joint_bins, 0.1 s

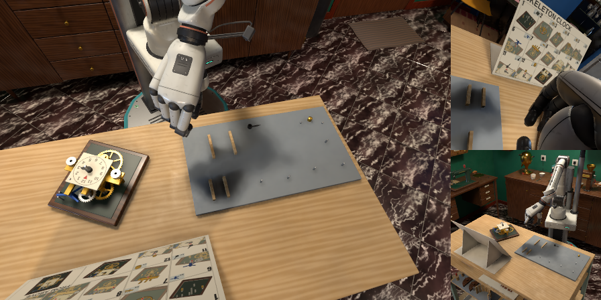R joints 7 -10 126 -57 48 59, 530 -152 141, 3 -7 -100, 63 -77 8, 8, tips 24 46 154, 25 88 157, 9 62 105, -14 57 93, -31 56 84. Torso joints 391. Base. Camera 870 -300 661, -38 30 -87, 55 83 5

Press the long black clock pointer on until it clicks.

129 124 134 146 109 105 16 128 128 128 128 128 128 128 128 128 128 128 128 128 128 128 128 128 128 128
